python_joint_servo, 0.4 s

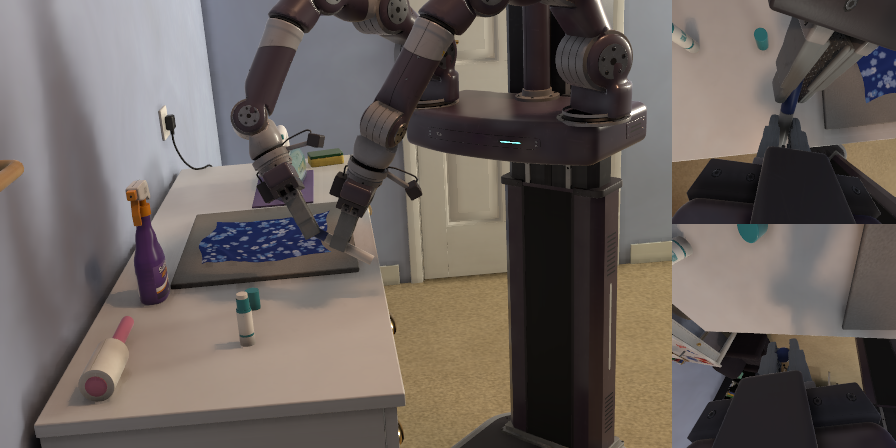R joints 5 50 9 87 41 50 9, 503 -116 123, -7 51 -86, -72 -62 -31, 17. L joints -26 23 55 66 42 20 -71, 476 -71 103, 20 -36 -91, -86 -51 1, 16. Torso joints 782. Camera 1481 937 608, -67 -67 -32, -69 72 -8
right.servo_j([0.087, 0.874, 0.150, 1.515, 0.713, 0.869, 0.151])
right.gripper.move(0.017)
left.servo_j([-0.454, 0.408, 0.958, 1.158, 0.741, 0.350, -1.246])
left.gripper.move(0.016)
torso.move(0.782)

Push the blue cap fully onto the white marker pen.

right.servo_j([0.095, 0.875, 0.145, 1.510, 0.708, 0.879, 0.156])
right.gripper.move(0.000)
left.servo_j([-0.455, 0.409, 0.958, 1.155, 0.744, 0.350, -1.245])
left.gripper.move(0.000)
